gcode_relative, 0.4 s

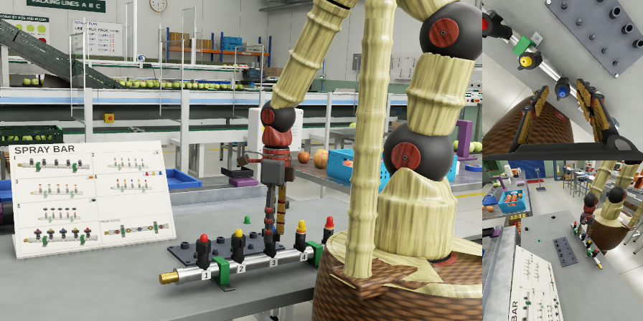R 343 115 960, 0 0 -100, 70 -71 0, 63. Base. Camera -601 763 1337, 85 -50 -18, -50 -87 4

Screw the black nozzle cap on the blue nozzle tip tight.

G91 G1 X0.0 Y0.0 Z0.2 A0.0 B-0.1 C47.6 S63.3
